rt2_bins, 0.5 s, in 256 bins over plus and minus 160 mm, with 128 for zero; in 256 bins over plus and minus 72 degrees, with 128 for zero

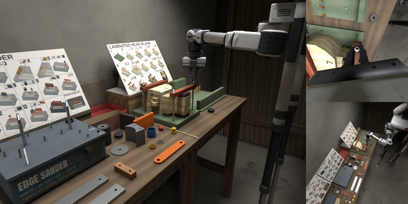R 510 277 990, 0 -1 -100, -92 -40 0, 15. Base. Camera -42 1202 1248, 63 -70 -33, -75 -67 -2

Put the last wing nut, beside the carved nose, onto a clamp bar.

0 128 128 129 128 128 128 146 128 128 128
